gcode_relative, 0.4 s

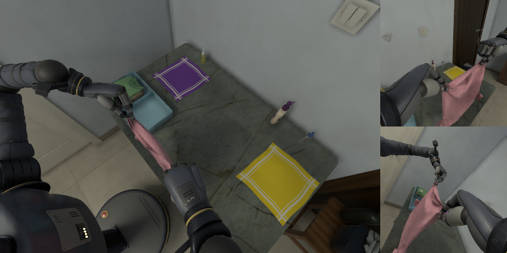R 437 -106 422, 12 45 -88, 22 86 47, 0, tips 14 41 125, 17 53 126, 6 45 62, -10 43 56, -22 41 51. L 438 121 422, -2 -65 -76, -91 33 -26, 0, tips 14 -45 125, 16 -57 127, 6 -45 63, -10 -43 56, -22 -42 51. Base. Camera 422 -203 876, 27 34 -90, 76 -65 -2

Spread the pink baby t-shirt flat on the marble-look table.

G4 P0
